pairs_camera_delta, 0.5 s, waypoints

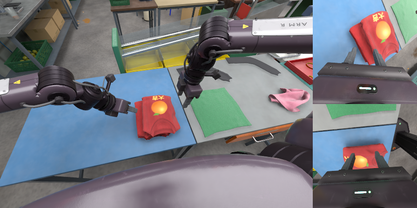R 118 -21 538, -10 57 82, 21 81 -54, 60. L -120 23 536, 41 22 89, 88 18 -45, 50. Base. Camera 612, 0 -56 -83

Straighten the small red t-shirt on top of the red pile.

R: position x=+1 y=+0 z=+0 | L: position x=+46 y=-4 z=+25 rotation rx=-21.3 ry=-24.2 rz=-14.4 | base forward=+0 left=+0 turn_left=+0.0
